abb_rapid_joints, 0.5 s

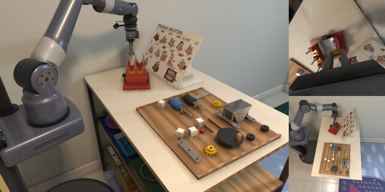R joints -17 51 54 2 76 -124, 613 176 1017, -2 2 -100, 64 77 1, 23. Torso joints 550. Base. Camera -90 -789 1423, 54 67 -51, 76 -65 -3
MoveAbsJ [-17.0,51.2,53.9,1.6,75.5,-123.9], vmax, fine, tool0;
g_MoveTo 23.1;
Set_torso [550.2];
Set_base [0.0,0.0,0.0];

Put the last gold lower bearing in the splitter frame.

MoveAbsJ [-17.1,54.0,56.0,1.4,70.5,-124.2], vmax, fine, tool0;
g_MoveTo 0.0;
